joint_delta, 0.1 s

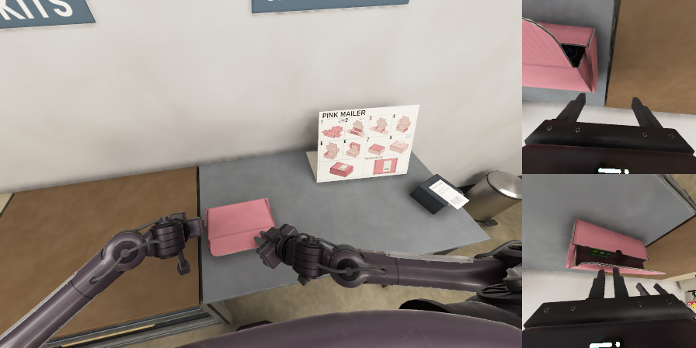R joints 17 57 -73 126 7 -43 49, 390 -68 149, 61 38 -70, -54 84 0, 14. L joints 15 44 -45 116 -33 -67 90, 474 144 151, 57 0 -82, -1 100 -1, 85. Torso joints 916. Base. Head -12 50. Camera 129 -14 772, 62 -13 -77, -20 -98 0

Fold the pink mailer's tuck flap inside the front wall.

R481481472460556531457500 L479316663405277431500525 B500500500
